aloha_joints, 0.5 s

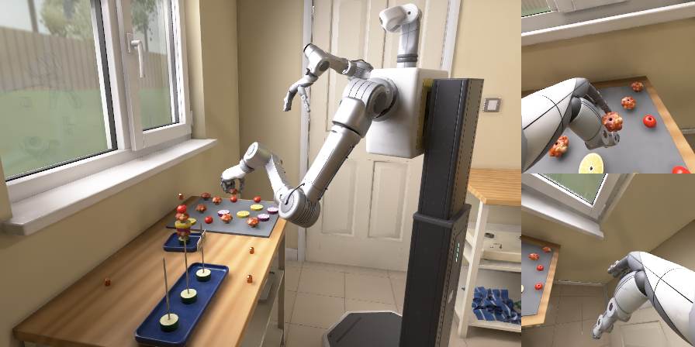R joints 91 50 -58 111 -111 96 -103, 559 -60 429, 0 0 -100, 100 0 0, 104, tips 9 -10 133, 25 112 135, 7 113 135, -11 113 131. L joints 13 27 -23 111 -2 -80 87, 632 285 101, 31 -29 -90, -69 -72 0, 25, tips 13 -19 134, 17 -73 135, 7 -47 73, -11 -44 65. Torso joints 787. Base. Camera -396 1192 536, 67 -70 -26, -73 -69 -1
[0.220, 0.477, -0.410, 1.943, -0.034, -1.400, 1.524, 0.24, 0.013, -0.019, 0.134, 0.017, -0.073, 0.135, 0.007, -0.047, 0.073, -0.011, -0.044, 0.065, 1.587, 0.879, -1.013, 1.942, -1.933, 1.673, -1.803, 1.00, 0.009, -0.010, 0.133, 0.025, 0.112, 0.135, 0.007, 0.113, 0.135, -0.011, 0.113, 0.131, 0.787, 0.000, 0.000, 0.000]

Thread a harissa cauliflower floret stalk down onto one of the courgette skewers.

[0.032, 0.595, -0.229, 2.201, 0.023, -1.525, 1.538, 0.10, 0.014, -0.031, 0.132, 0.018, -0.061, 0.132, 0.007, -0.048, 0.068, -0.011, -0.045, 0.061, 1.587, 0.878, -1.014, 1.940, -1.934, 1.672, -1.804, 1.00, 0.009, -0.010, 0.133, 0.025, 0.112, 0.135, 0.007, 0.113, 0.135, -0.011, 0.113, 0.131, 0.787, 0.000, 0.000, 0.000]
